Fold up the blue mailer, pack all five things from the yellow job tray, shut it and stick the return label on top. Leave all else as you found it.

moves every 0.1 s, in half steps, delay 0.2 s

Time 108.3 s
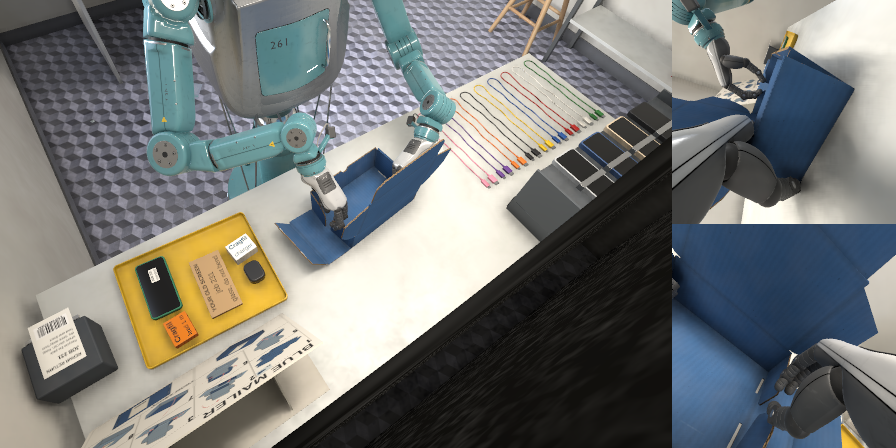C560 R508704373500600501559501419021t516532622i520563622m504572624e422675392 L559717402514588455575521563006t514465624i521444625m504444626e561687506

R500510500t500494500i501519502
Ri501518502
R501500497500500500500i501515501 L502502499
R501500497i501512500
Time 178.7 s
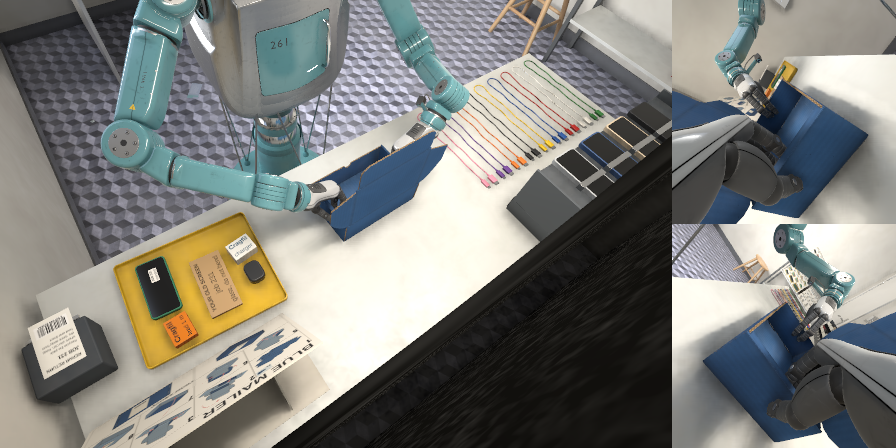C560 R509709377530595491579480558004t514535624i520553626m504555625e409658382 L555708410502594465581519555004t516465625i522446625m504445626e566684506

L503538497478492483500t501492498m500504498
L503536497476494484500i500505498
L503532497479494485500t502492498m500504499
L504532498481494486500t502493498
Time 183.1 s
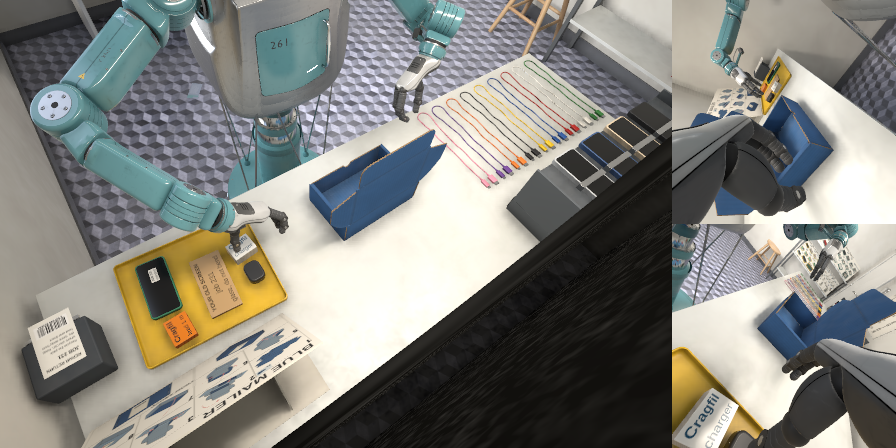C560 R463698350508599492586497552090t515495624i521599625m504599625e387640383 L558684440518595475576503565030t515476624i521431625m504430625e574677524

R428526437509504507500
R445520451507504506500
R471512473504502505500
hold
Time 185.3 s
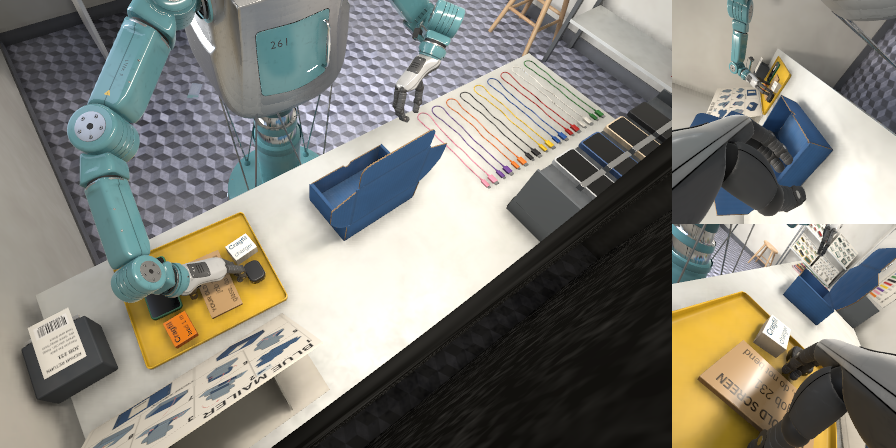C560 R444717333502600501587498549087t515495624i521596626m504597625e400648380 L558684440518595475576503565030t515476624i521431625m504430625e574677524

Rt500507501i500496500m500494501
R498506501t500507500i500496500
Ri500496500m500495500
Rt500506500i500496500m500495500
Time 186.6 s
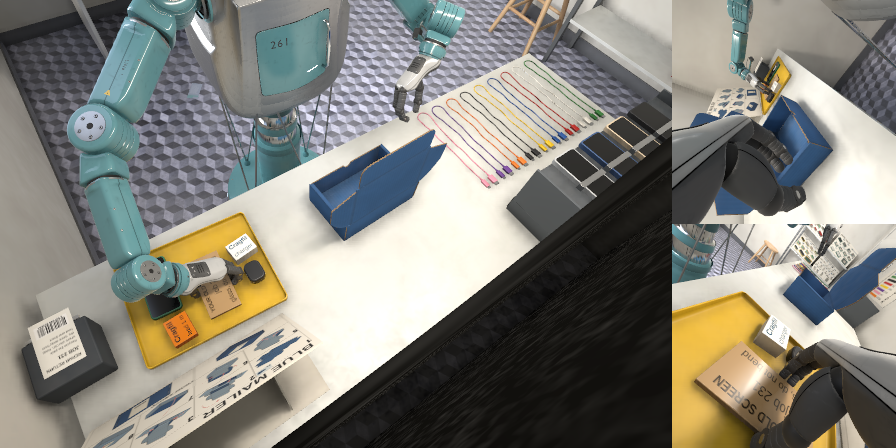C560 R444717333502600500587498549070t515501624i521586625m504585625e399648380 L558684440518595475576503565030t515476624i521431625m504430625e574677524

Rt501523499
Rt501523499m500493499
Ri499488499
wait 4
R501502502
R501484502
R501462502
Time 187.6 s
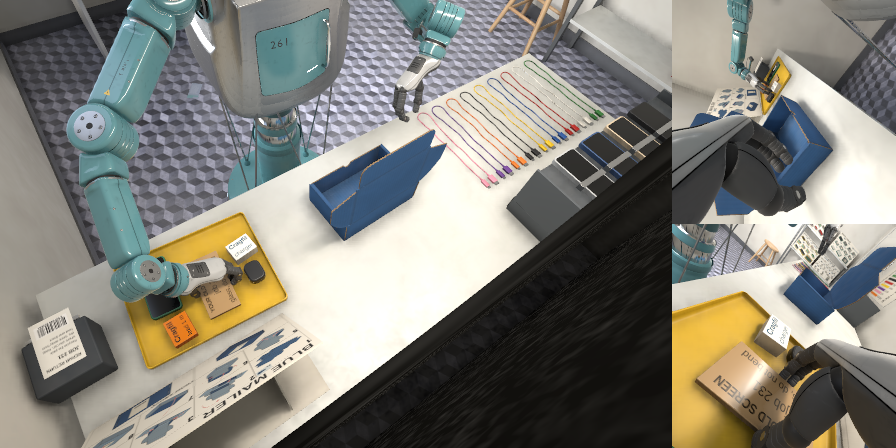C560 R444717333501600500587499549067t515503624i521584625m504585625e399648380 L558684440518595475576503565030t515476624i521431625m504430625e574677524

R500442500
R500440500
R500460500e487478499
Re495488498
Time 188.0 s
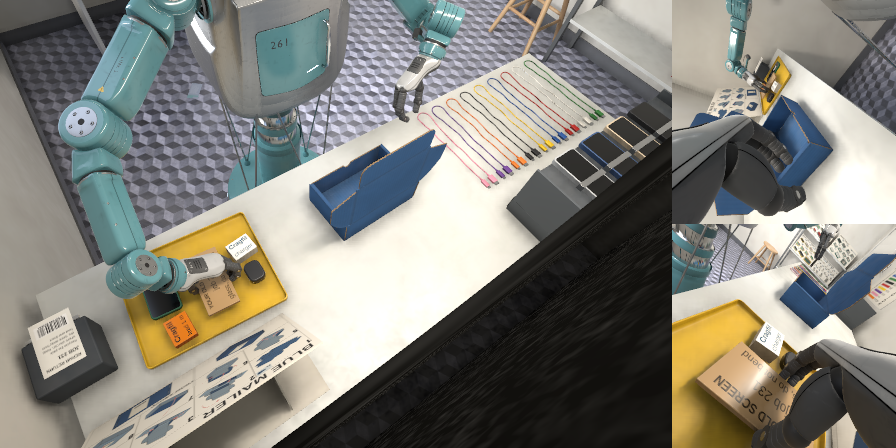C560 R444709333501600500587499549066t515503624i521584625m504585625e395644380 L558684440518595475576503565030t515476624i521431625m504430625e574677524

hold
hold
hold
R518486516500518500500
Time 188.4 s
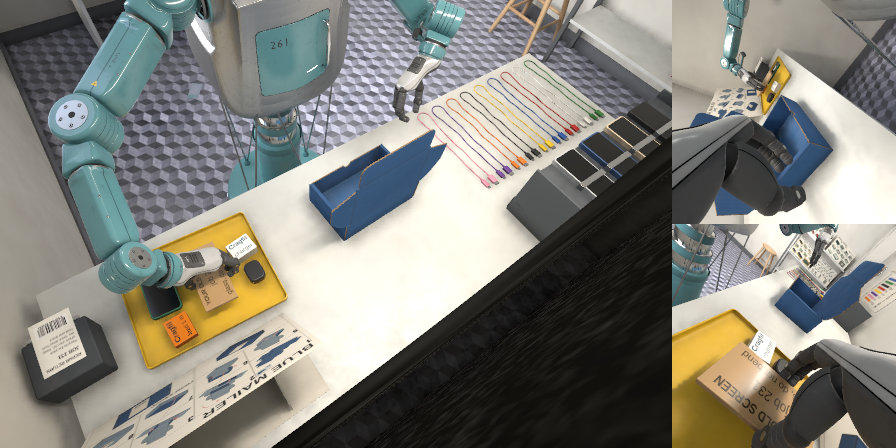C560 R444705333502600501587498549066t515503624i521584625m504585625e394642380 L558684440518595475576503565030t515476624i521431625m504430625e574677524

R539472538500538500500
R554458558500556500500
R566454570500566500500
R568464571500566500500
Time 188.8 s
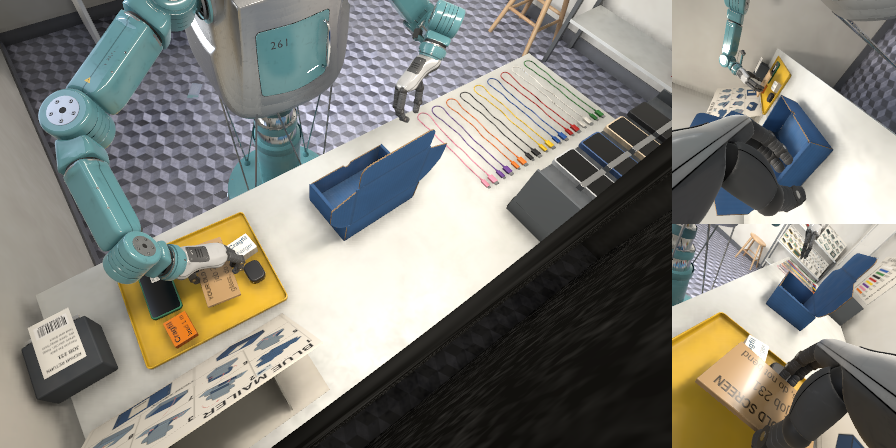C560 R449702338501600500595499532066t515503624i521584625m504585625e385639384 L558684440518595475576503565030t515476624i521431625m504430625e574677524

R565476568502562499500
R563484563502560499500
R560490562499558498500
R560496562499556498500
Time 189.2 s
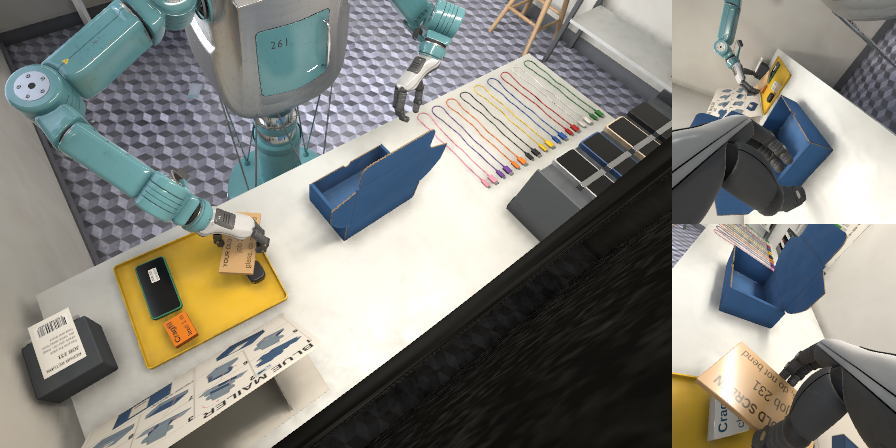C560 R462695352499600500599500487066t515503624i521584625m504585625e377634388 L558684440518595475576503565030t515476624i521431625m504430625e574677524

R569500567502560499500e539548484
R582500572502566499500e574576474
R593498572499562498500
R597496568497554499500
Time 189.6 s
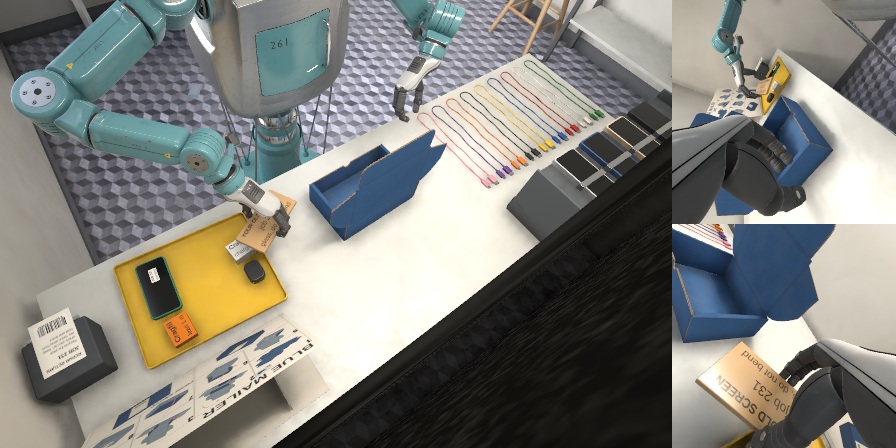C560 R476695366499600501585501447066t515503624i521584625m504585625e386643385 L557684440518595475576503565030t515476624i521431625m504430625e574677524

R601498566498540501500
R606500562500526500500
R610500556500512500500
R610502552e633522512
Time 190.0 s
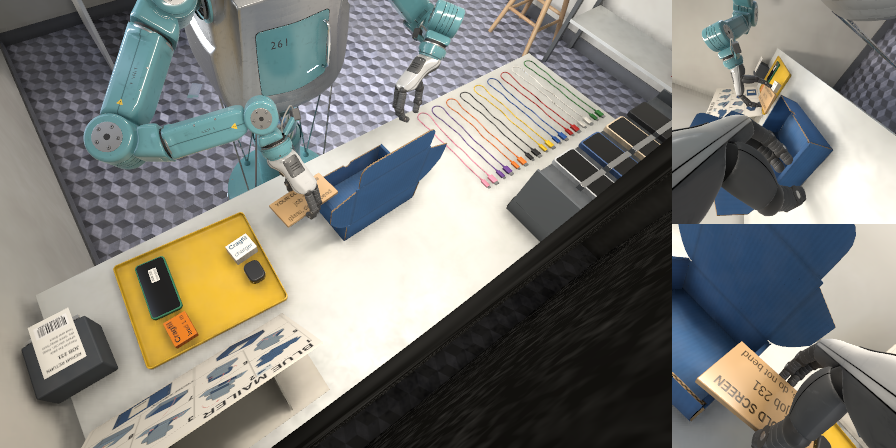C560 R497694380500600500562500421066t515503624i521584625m504585625e415660381 L558684440518595475575503566030t515476624i521431625m504430625e574677524

R605510550e621512519
R596522544e602512527
R567548531500500500500
R532574515
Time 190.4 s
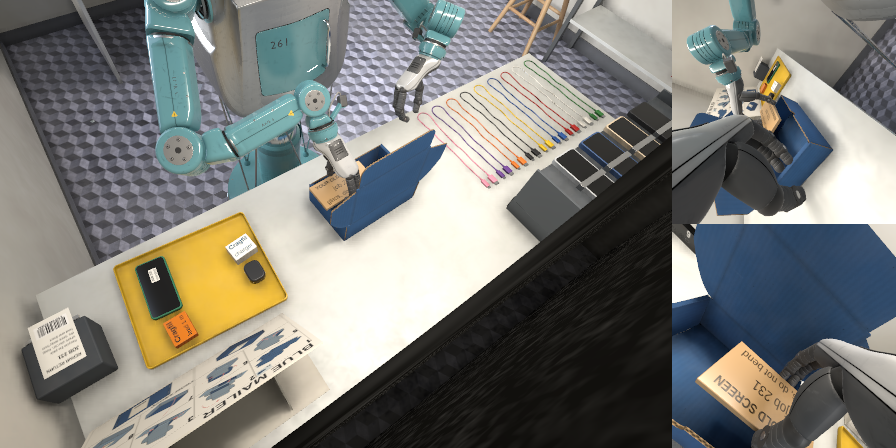C560 R519696391500600500559500419066t515503624i521584625m504585625e440664385 L558684440518595475576503566030t515476624i521431625m504430625e574677524

R508586503e491540530
R500582500e483536527
R498562501e485524517
R497542499e490512508
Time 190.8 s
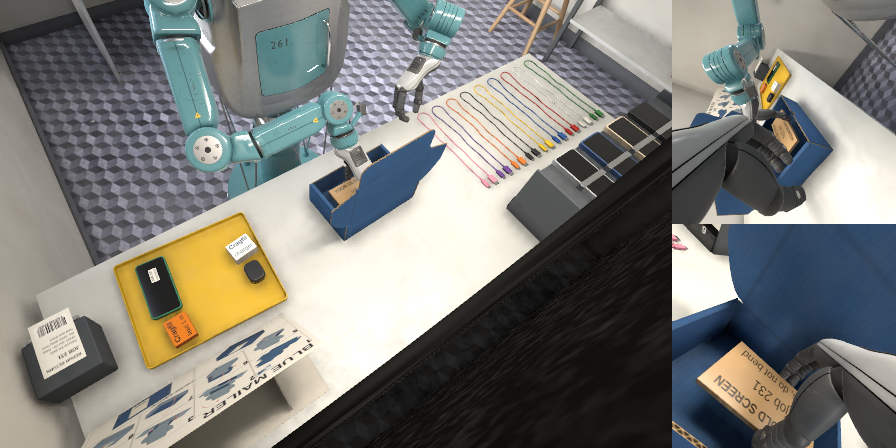C560 R526710394499600500559500419066t515503624i521584625m504585625e442670391 L557684440518595475576503565030t515476624i521431625m504430625e574676524

R499522498
hold
hold
hold
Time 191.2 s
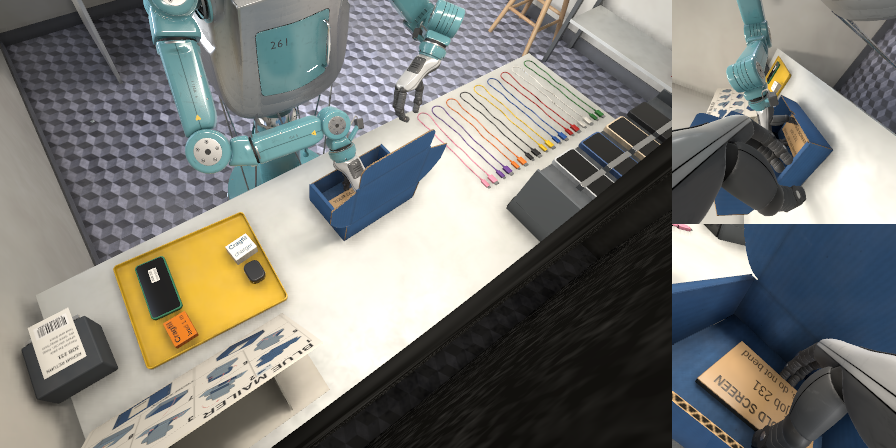C560 R526717394500600500559500419066t515503624i521584625m504585625e441672392 L557684440518595475576503565030t515476624i521431625m504430625e574676524

Rt500512500i500493500m500496500
Rt500501500i500499500m500499500
Rt500499500i500501500m500501500
Rt500499500i500502500m500502500
Rt500499500i500503500m500503500
Rt500499500i500504500m500504500
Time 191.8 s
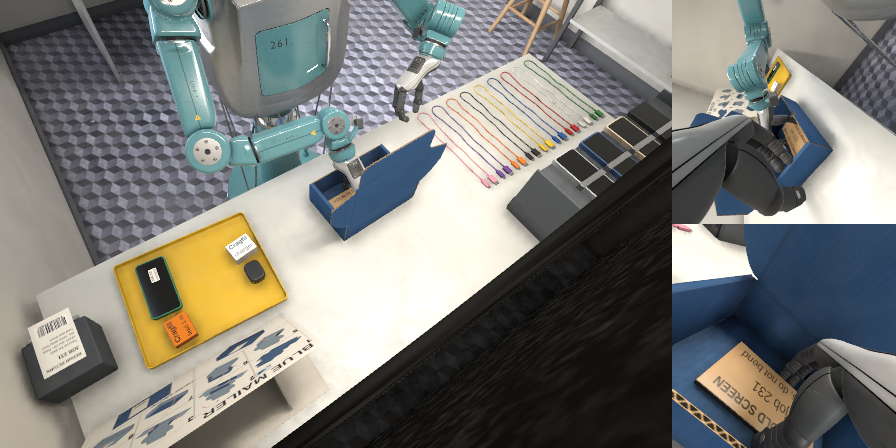C560 R526717394500600499559499419070t515500624i520584625m504585625e441672392 L557684440518595475576503565030t515476624i521431625m504430625e574677524

Rt500494500i500513500m500512500
Rt500493500i501514500m500514500
Rt500496500i501515499m500513500
Rt500501500i501504499m500510500
Ri500499500m500507500
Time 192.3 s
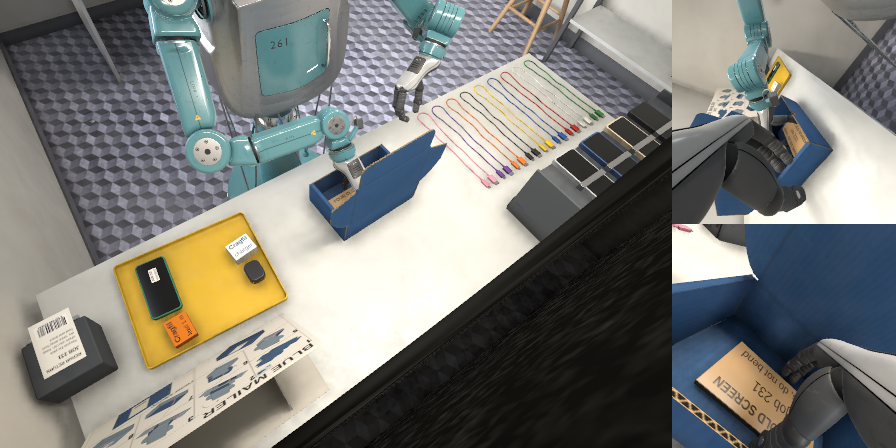C560 R526717394500600499559499419089t515493624i521598625m504596625e441672392 L557684440518595475576503565030t515476624i521431625m504430625e574677524

Rt500503501m500500501
R497490499t500506501i500495501m500495501
R498462501t500510502i500494502m500493501
R500430500t501510501i500494501m500494500
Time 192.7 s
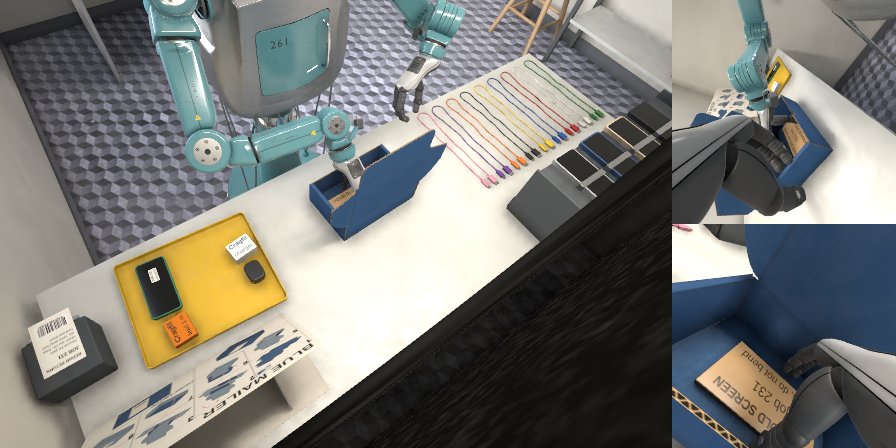C560 R526717394500600499559499419090t515496625i521599625m504601625e441672392 L557684440518595475576503565030t515476624i521431625m504430625e574677524

R501406502t500496499i500502499m500501500
R486404493i500504499e506464474
R457420479m500502500e473466466
R425446464
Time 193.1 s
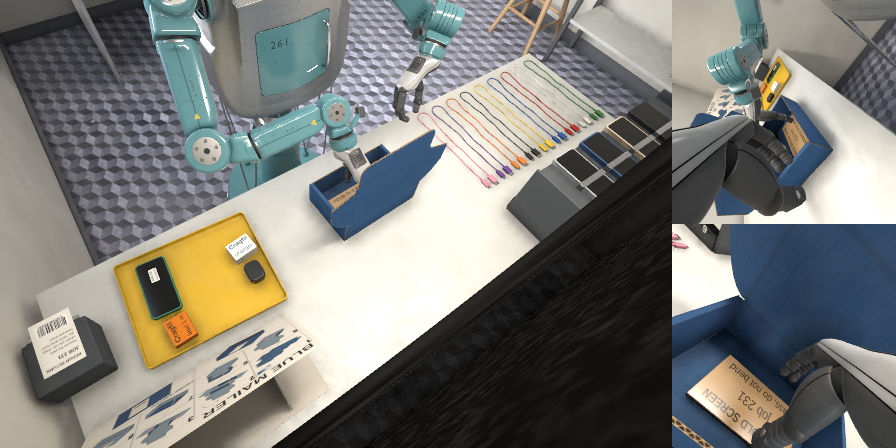C560 R526702394500600500559500419080t515501625i521595626m504596626e443667388 L558684440518595475576503565030t515476624i521431625m504430625e574676524

R402476456
R393494451
R390502448500496500500e366472486
R389502446500490500500e357456494
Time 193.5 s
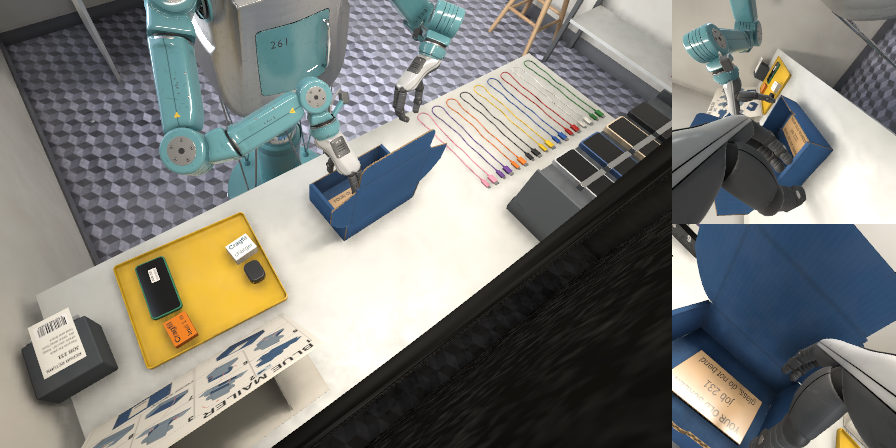C560 R509693387500600500559500419086t515496624i521597626m504597625e424663383 L558684440518595475576503565030t515476624i521431625m504430625e574676524

R391502446501482502500e351442506
R391504446501474502500e352426520
R392508443500464500500
R394508442500456500500
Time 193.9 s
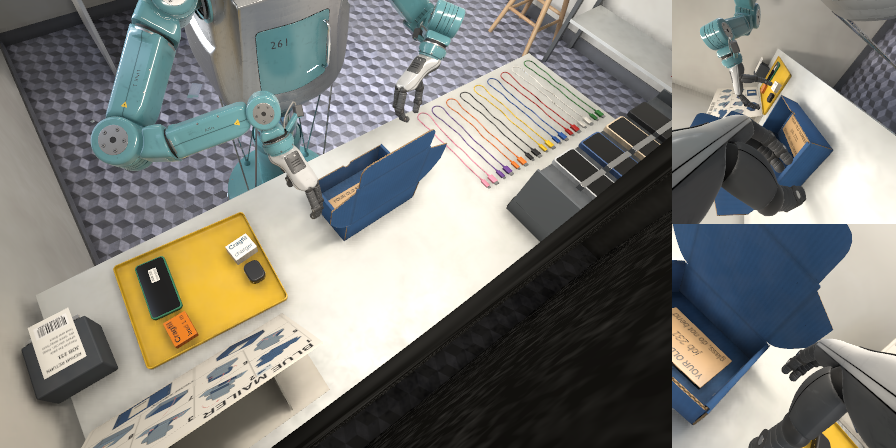C560 R486693376500600500567500426086t515496624i521597626m504597625e393651384 L558684440518595475576503565030t515476624i521431625m504430625e574677524

R396508442502450499500
R403506443502448499500
R410506444499452498500
R418506448499454498500
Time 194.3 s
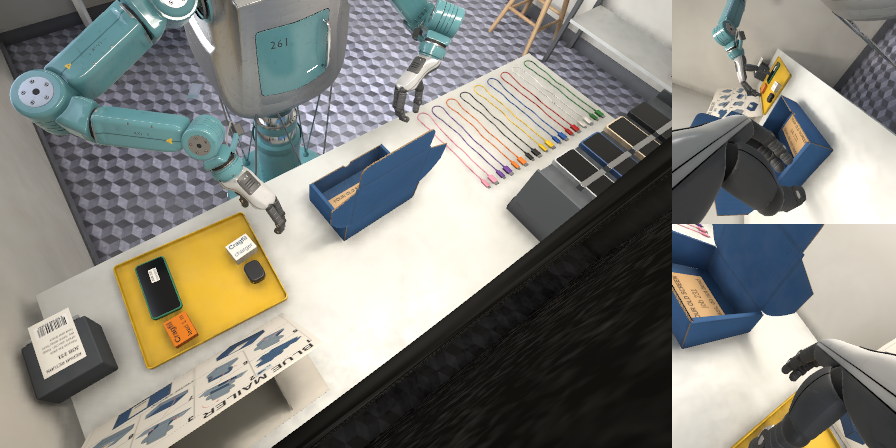C560 R464695364500600500587500451086t515496624i521597626m504597625e372632393 L558684440518595475576503565030t515476624i521431625m504430625e574677524

R418508449500454500500
R419510451500454500500
R415514451500452500500
R409518447502446499500
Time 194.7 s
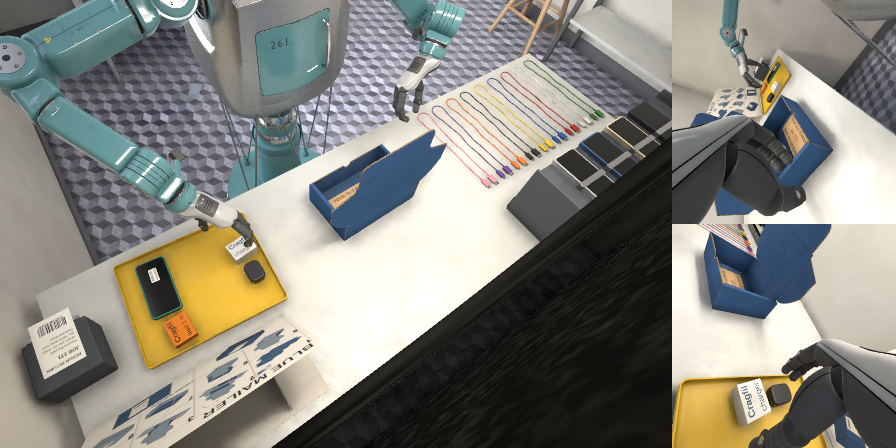C560 R446696352500600500598500482086t515496624i521597626m504597625e368627396 L558684440518595475576503565030t515476624i521431625m504430625e574677524

R403522443501444497500
R402524441499444498500
R408526445498446501500
R423522456499454503500
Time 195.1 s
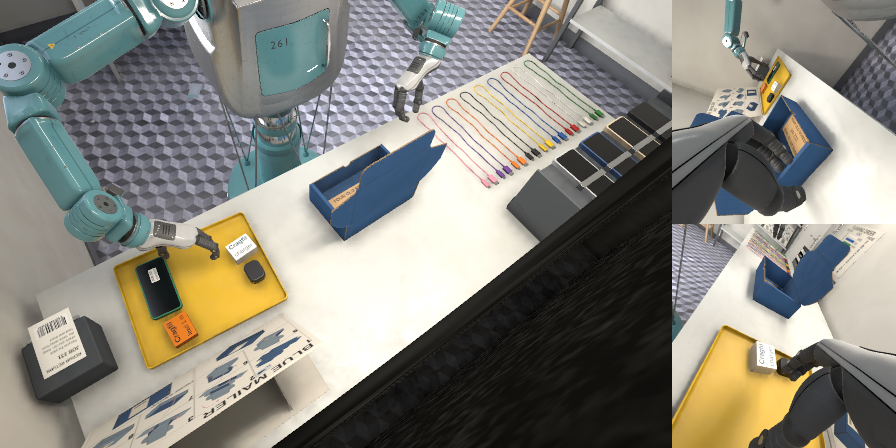C560 R426700341502600501598498519086t515496624i521597626m504597625e373634392 L558684440518595475576503565030t515476624i521431625m504430625e574677524

R443516467501466502500
R470508484501482502500
R491504495
hold
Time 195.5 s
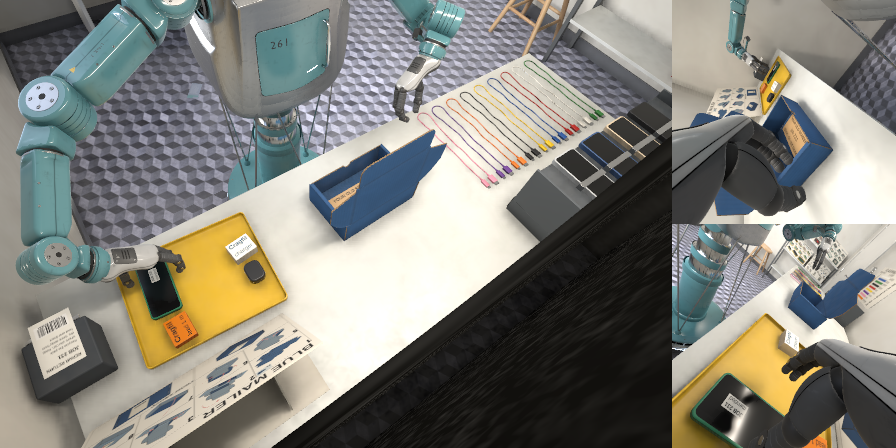C560 R412704332504600501588496547086t515496624i521597626m504597625e385641384 L558684440518595475576503565030t515476624i521431625m504430625e574677524

hold
R502504499
R500518500
R501536502501498502500
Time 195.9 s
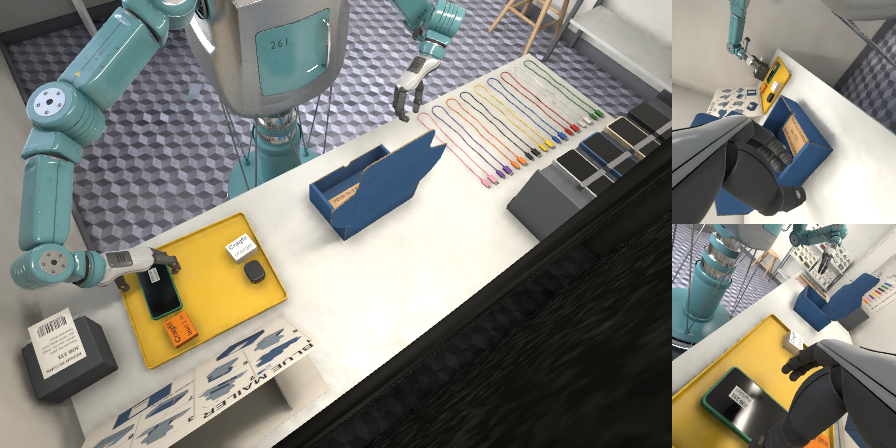C560 R411704332502600501588498548086t515496624i521597626m504597625e385641384 L558684440518595475576503565030t515476624i521431625m504430625e574677524

R501546502
R500546500
R500544500
R500540500498498501500
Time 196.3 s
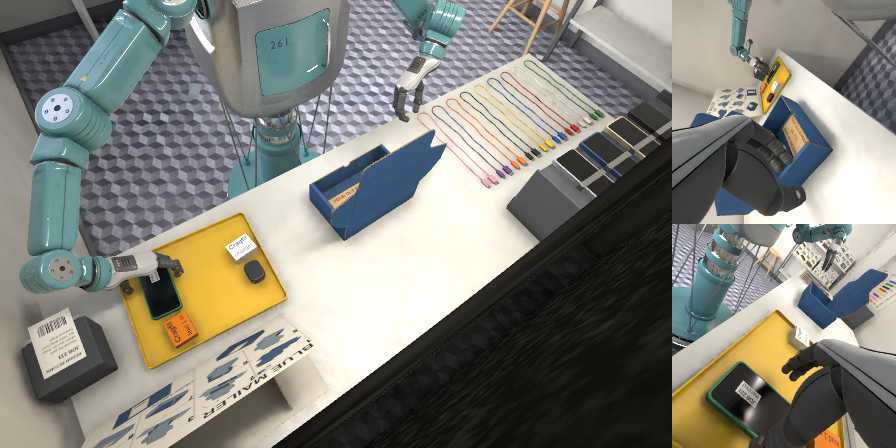C560 R411711332502600501588498548086t515496624i521597626m504597625e389645383 L558684440518595475576503565030t515476624i521431625m504430625e574677524

R500524500
R500508500
hold
hold
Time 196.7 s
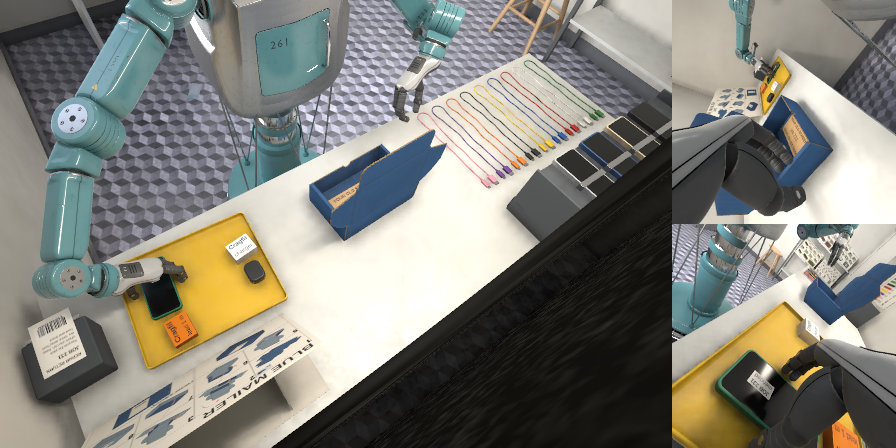C560 R411717332502600500587498549087t515496624i521597626m504597625e392647382 L558684440518595475576503565030t515476624i521431625m504430625e574676524

Rt500506500i500495500m500495500
hold
Ri500496500
Rt500507501i500496500m500494501
Rt500508501i500496500
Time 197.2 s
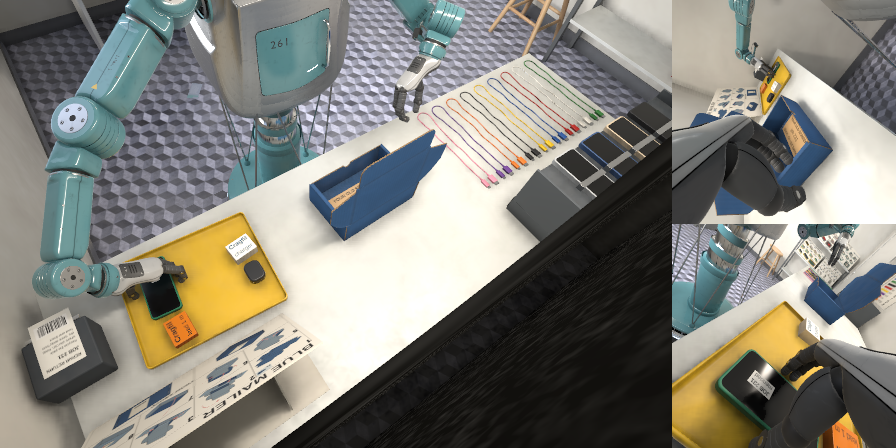C560 R411717332501600500587499549082t515498624i521593626m504595625e392647382 L558684440518595475576503565030t515476624i521431625m504430625e574677524

Ri500496500
R500508500t500506500i500496500m500495500
Ri500496500m500495500
R500508500503500501500t500506500i500496500m500495500
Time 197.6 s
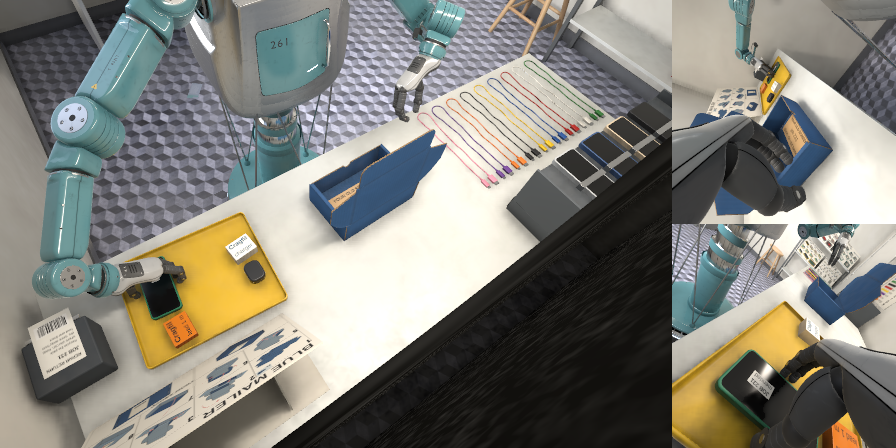C560 R411717332501600500587499549075t515501624i521588626m504593625e392647382 L558684440518595475576503565030t515476624i521431625m504430625e574677524

Rt500507500i500501500m500495500
Ri500501500m500495500
Rt500507500m500495500
Rt500508501m500495501
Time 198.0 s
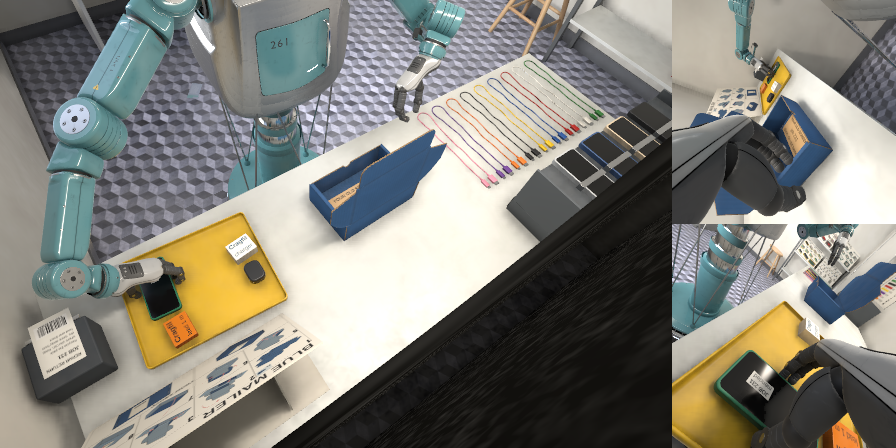C560 R411717332501600501587499549070t515503624i521587625m504588625e393647382 L558684440518595475576503565030t515476624i521431625m504430625e574677524

Rm500495501
Rm500495500
Rt500501500m500495500
Rt500504500i500498500m500499500
Rt500513500i500493500m500497500
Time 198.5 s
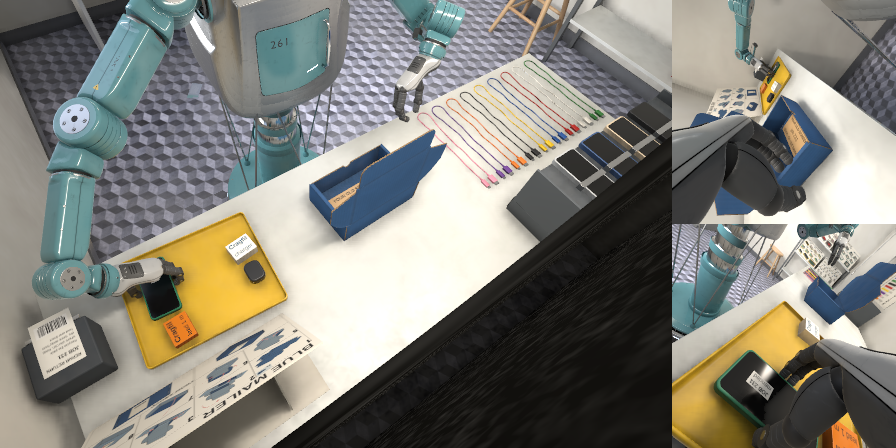C560 R412717332501600501587499549067t515504624i521587625m504585625e393647382 L558684440518595475576503565030t515476624i521431625m504430625e574677524

Rt501521499i500488499m500495499
Rt501523498i500489499m500493499
Rt501523498i499488499m500492499
Rm500492499
hold
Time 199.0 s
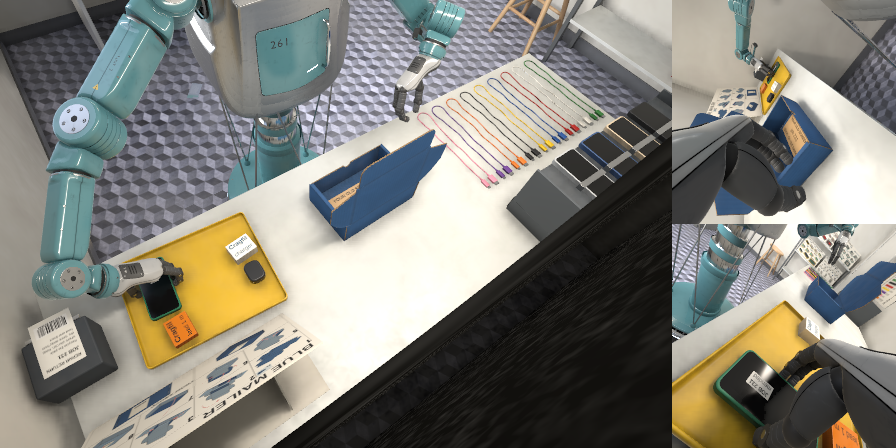C560 R411717332500600501587499549063t515506624i521584625m504584625e393647382 L558684440518595475576503565030t515476624i521431625m504430625e574677524

Ri500488499
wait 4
R502496504
R502474504e474480506
R501450502
R500436500
R500448500
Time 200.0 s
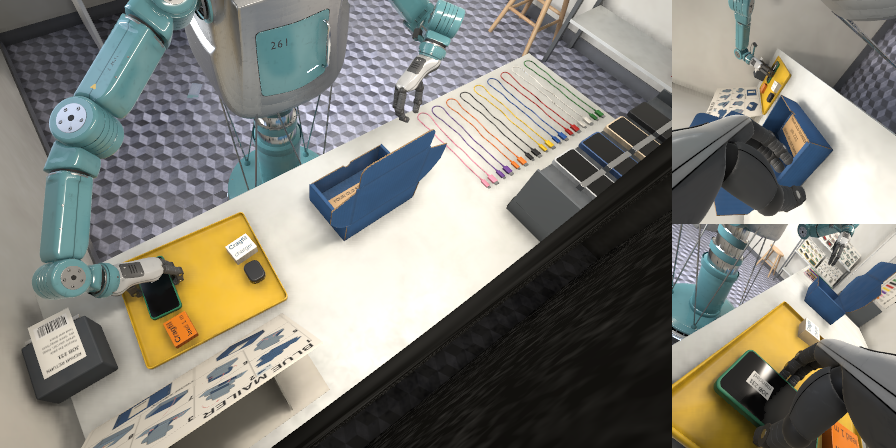C560 R411714332500600501587499549063t515507624i521584625m504584625e389644383 L557684440518595475576503565030t515476624i521431625m504430625e574677524

R500474500
hold
hold
R526488515500514500500
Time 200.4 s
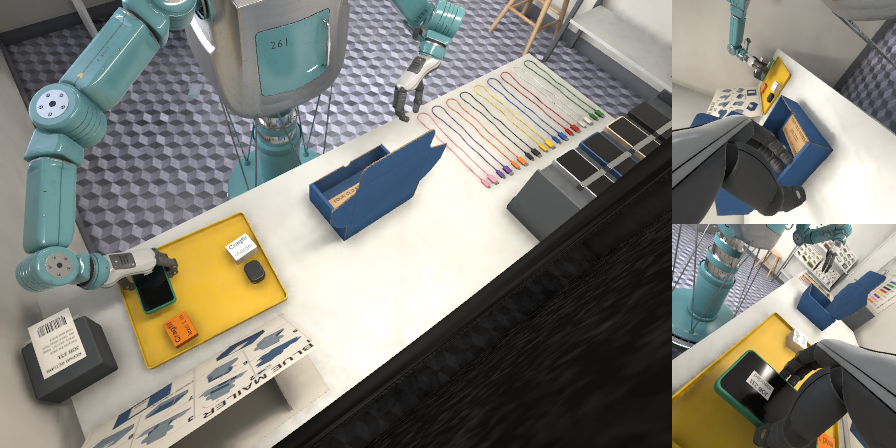C560 R411706332501600501587499549063t515507624i521584625m504584625e386641383 L558684440518595475576503565030t515476624i521431625m504430625e574677524

R554476532498530501500
R578464548498544501500
R592458555500552500500
R603462561502556499500
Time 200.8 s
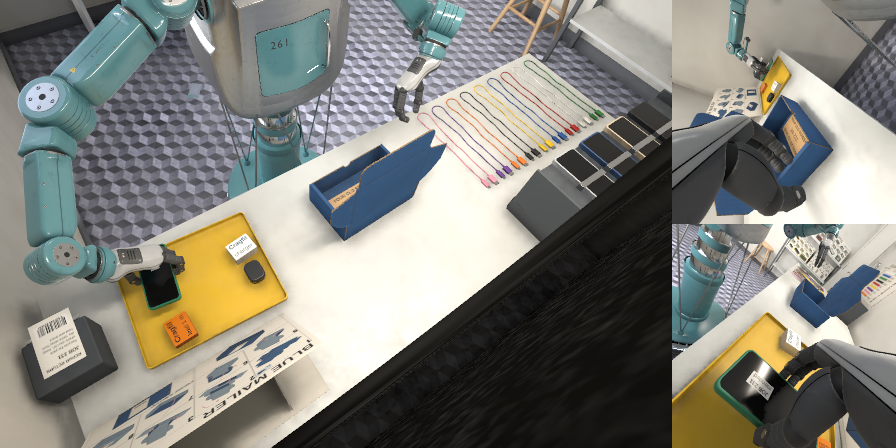C560 R419703336500600500593500536063t515507624i521584625m504584625e376636390 L557684440518595475576503565030t515476624i521431625m504430625e574677524

R607468564499558498500
R600478563499556498500
R593486557499552498500
R589494552501548497500
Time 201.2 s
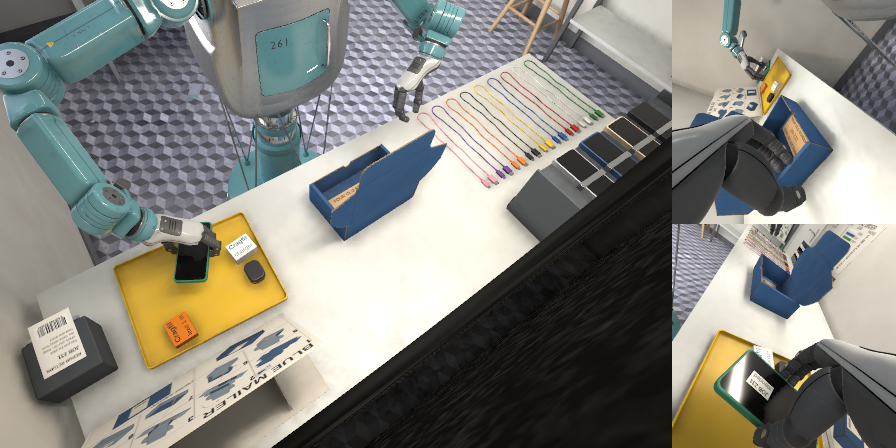C560 R439696349499600500600501497063t515507624i521584625m504584625e368627396 L558684440518595475576503565030t515476624i521431625m504430625e574677524

R588496550501546497500
R584498552499546498500
R591500553499548498500
R602500557500554500500
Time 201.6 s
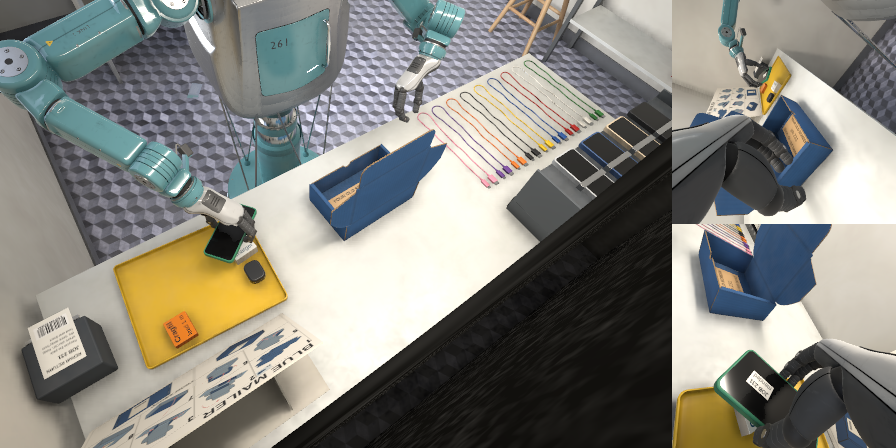C560 R458695360499600501593501463063t515507624i521584625m504584625e371632393 L558684440518595475576503565030t515476624i521431625m504430625e574677524

R611498560498554501500e606602454
R613496559497550499500
R613498559497540499500
R613500559500528500500
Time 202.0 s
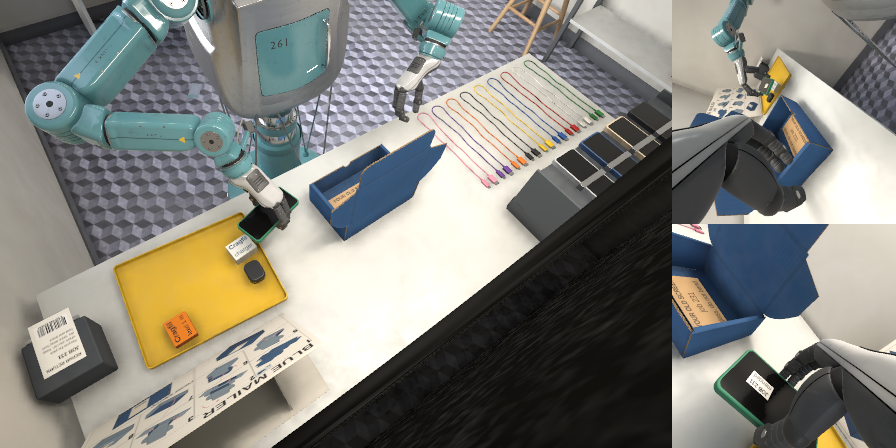C560 R479695372499600500574501432063t515507624i521584625m504584625e392651385 L558684440518595475575503566030t515476624i521431625m504430625e574677524

R615500558500516500500
R615500558500508500500e646536507
R616500556e638520514
R616502556e631512524
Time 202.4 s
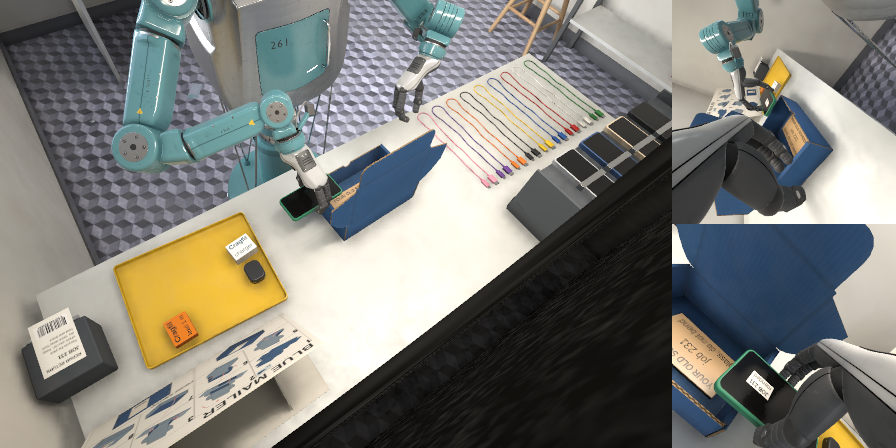C560 R503695384499600500560501420063t515507624i521584625m504584625e423665384 L558684440518595475575503566030t515476624i521431625m504430625e574677524

R595522547e599514530
R567554535e557520533
R536578518
R513586505
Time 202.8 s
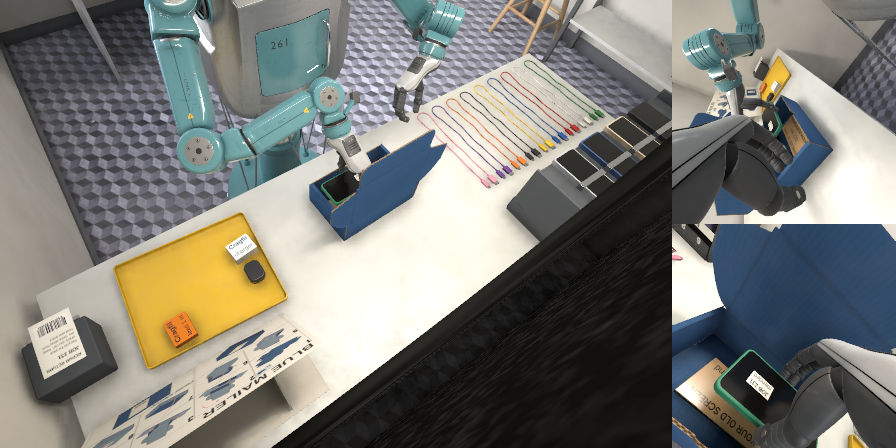C560 R525698395499600500559501419063t515507624i521584625m504584625e444668390 L558684440518595475575503566030t515476624i521431625m504430625e574677524

R500574500e484532524
R496552500
R498528501
R499512498
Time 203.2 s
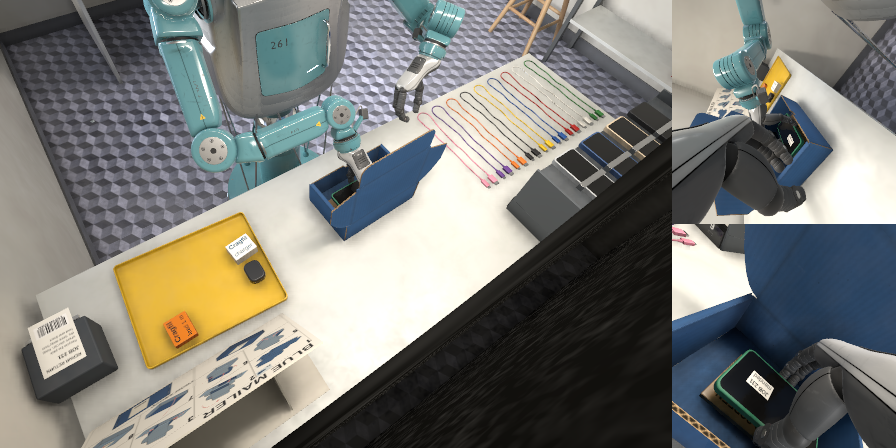C560 R528714397499600500559501420063t515507624i521584625m504584625e443674395 L558684440518595475576503565030t515476624i521431625m504430625e574677524

hold
R497508499501500502500
hold
hold
R497510499t500516499i500492500m500495500
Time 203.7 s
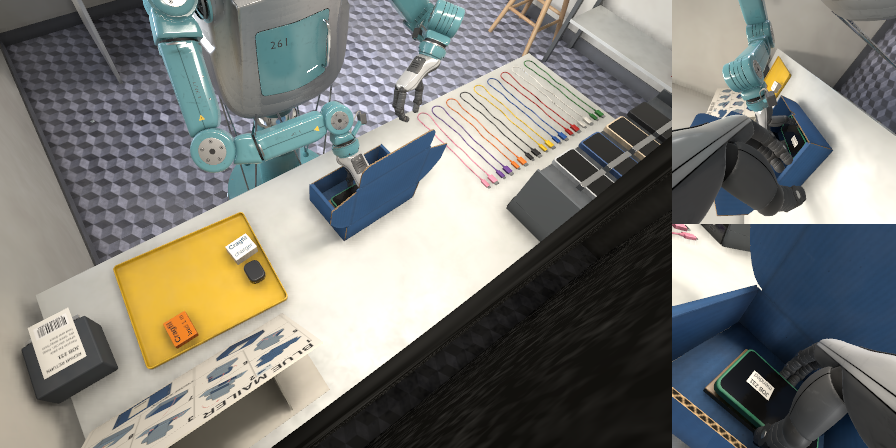C560 R528715396500600500560500420063t515506624i521584625m504584625e443674395 L557684440518595475576503565030t515476624i521431625m504430625e574677524

Rt500505500i500498500m500498500
Rt500499500i500501500m500501500
Rt500499500i500501500m500502500
Rt500499500i500502500m500502500
Rt500498500i500503500m500503500
Rt500495500i500508500m500507500
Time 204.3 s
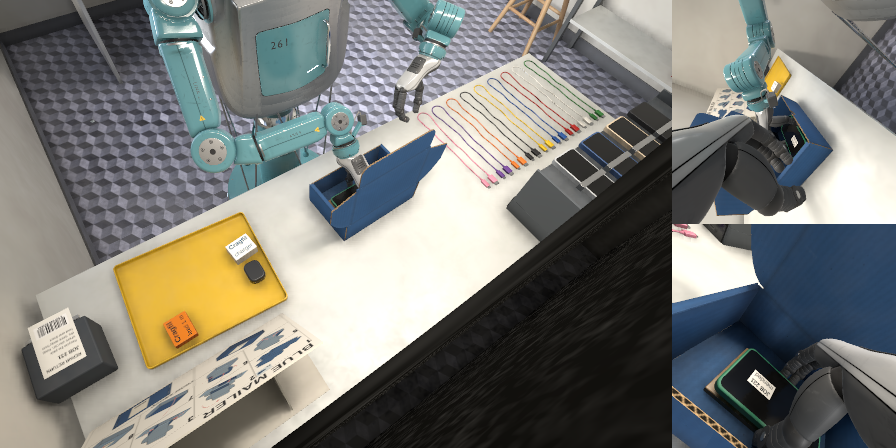C560 R528716396500600500560500420068t515504624i521586625m504586625e443674395 L558684440518595475576503565030t515476624i521431625m504430625e574677524

R498502501t500494500i500509500m500508500
Rt500497500i500505500m500505500
Rt500501500i500501500
Ri500499500
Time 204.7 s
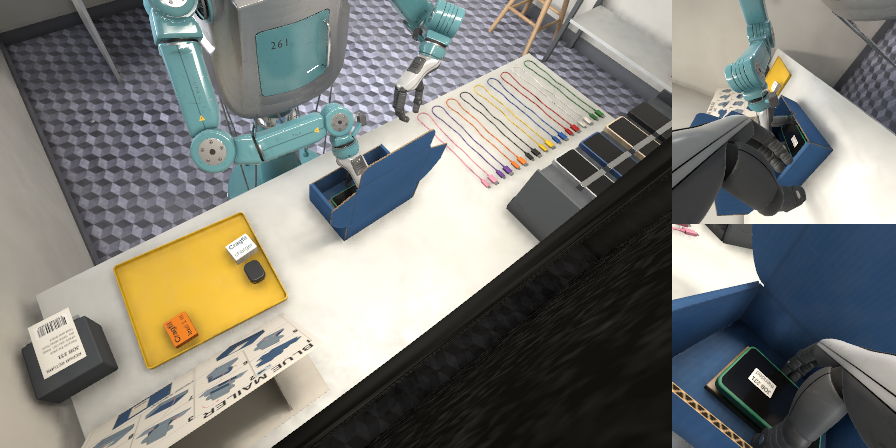C560 R528716396499600500560501420080t515500624i521594625m504594625e443674395 L558684440518595475576503565030t515476624i521431625m504430625e574677524

hold
R500494500
R500466500
R500436500
R499412498
R489406494e511466474
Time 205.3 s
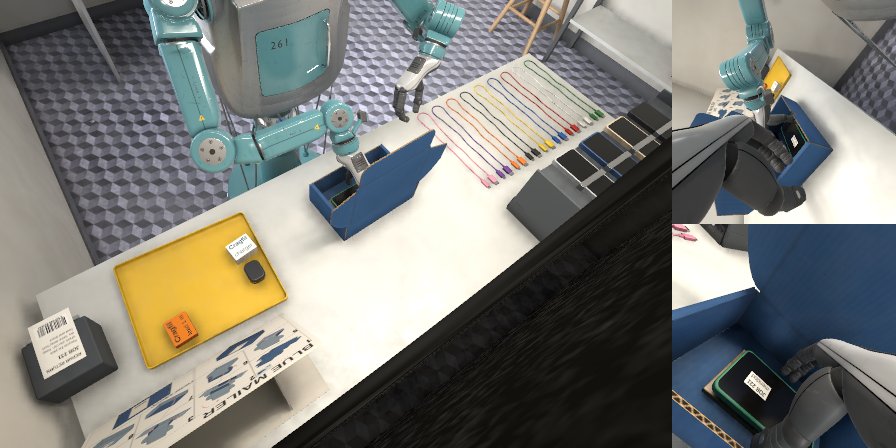C560 R527710396499600500559500420079t515500624i521594625m504594625e444673394 L558684440518595475576503565030t515476624i521431625m504430625e574677524

R454424478
R421454461
R399480451
R392494448
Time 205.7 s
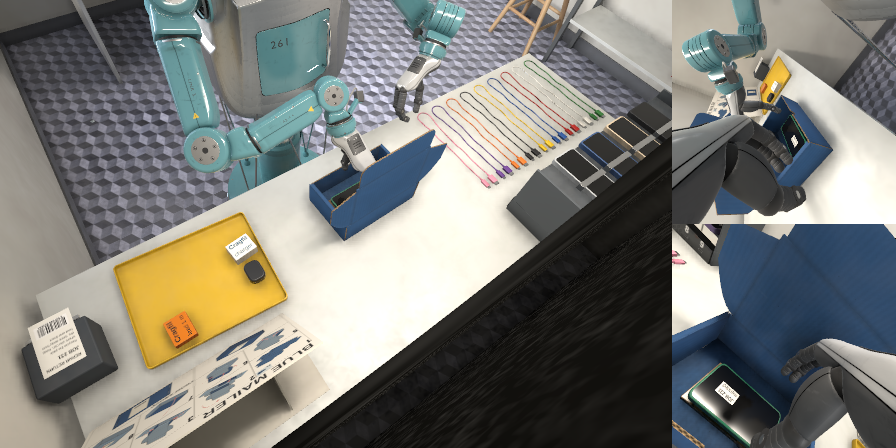C560 R519694392500600500560500420079t515500624i521594625m504594625e438667388 L558684440518595475576503565030t515476624i521431625m504430625e574676524

R390500444501504502500e376476482
R393500440501510502500e379468490
R397502434500518500500e389466498
R401504428500528500500e401466506
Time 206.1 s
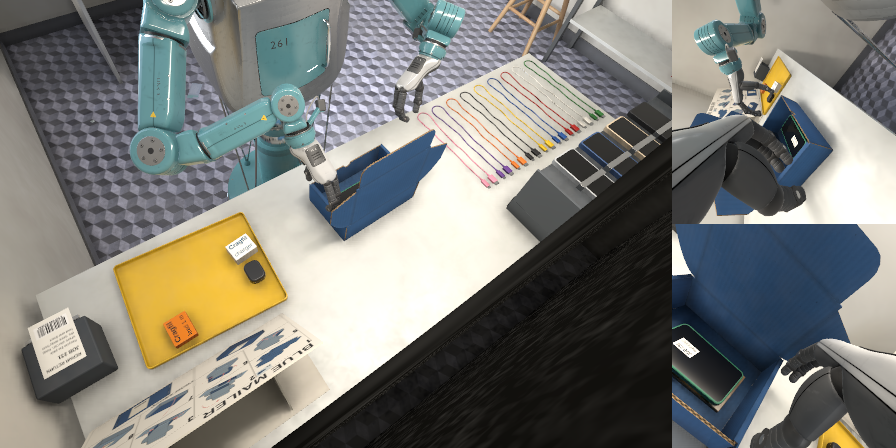C560 R496693380499600500557500418079t515500624i521594625m504594625e413663384 L558684440518595475576503565030t515476624i521431625m504430625e574676524

R407506422498538501500e421468509
R413506415499548503500 L500500500
R418508411501556502500
R420508407500560500500
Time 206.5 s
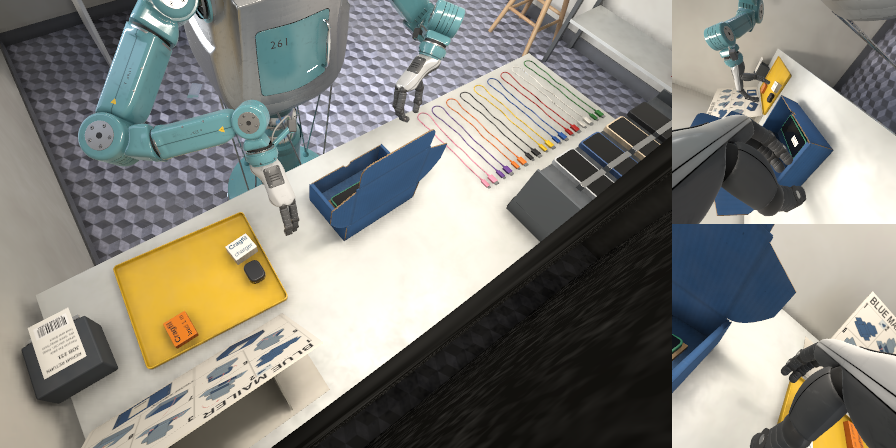C560 R476694364499600500534500406079t515500624i521594625m504594625e395657386 L557684440518595475576503565030t515476624i521431625m504430625e574677524

R420508406498562501500
R420508406498562501500
R420510407498562501500e498490496
R423514408498562501500e508494492
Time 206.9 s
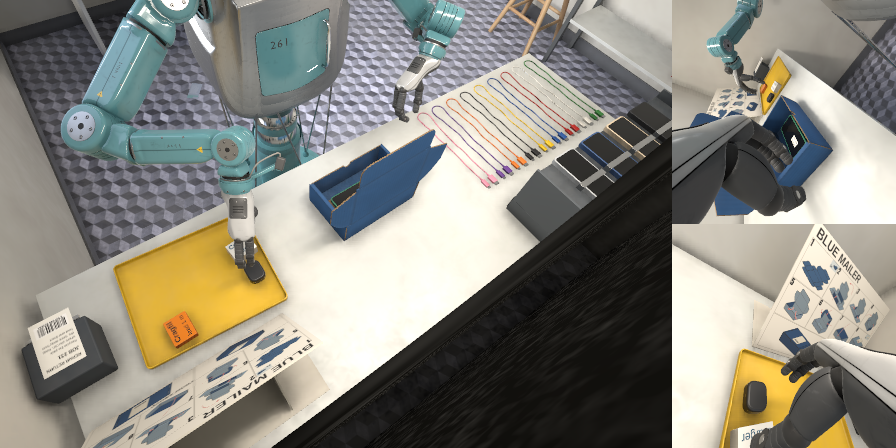C560 R460696344499600501490501400079t515500624i521594625m504594625e391654387 L557684440518595475576503565030t515476624i521431625m504430625e574677524

R422516407498562501500
R424518406498562501500
R425520408498560501500
R427520413498558501500
